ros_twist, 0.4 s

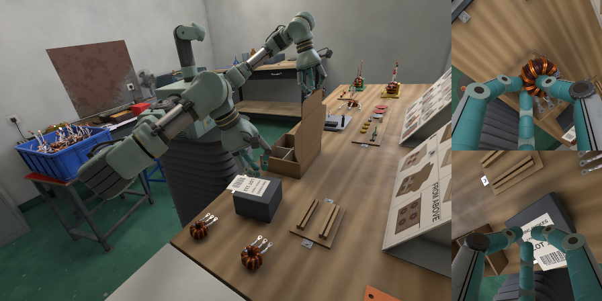R 434 -287 155, 30 20 -93, -85 -38 -36, 13, tips 0 -14 147, 13 7 147, -13 8 147. L 483 167 242, 22 -11 -97, 92 -30 25, 14, tips 0 19 146, 12 -8 145, -10 -7 145. Base. Camera 650 -725 472, -52 73 -46, 85 50 -16

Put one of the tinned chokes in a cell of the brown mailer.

right_twist: {linear: {x: 0.002, y: -0.002, z: -0.001}, angular: {x: 0.00, y: 0.00, z: 0.00}}
right_gripper: {position: 0.013}
right_thumb: {thumb_x: 0.000, thumb_y: 0.000, thumb_z: 0.000}
right_index: {index_x: 0.000, index_y: 0.000, index_z: 0.000}
right_middle: {middle_x: 0.000, middle_y: 0.000, middle_z: 0.000}
left_twist: {linear: {x: -0.051, y: -0.187, z: -0.135}, angular: {x: 0.27, y: 0.08, z: 0.27}}
left_gripper: {position: 0.000}
left_thumb: {thumb_x: 0.000, thumb_y: 0.000, thumb_z: 0.000}
left_index: {index_x: 0.003, index_y: -0.001, index_z: 0.001}
left_middle: {middle_x: -0.003, middle_y: 0.001, middle_z: 0.000}
cmd_vel: {linear: {x: 0.000, y: 0.000}, angular: {z: 0.000}}
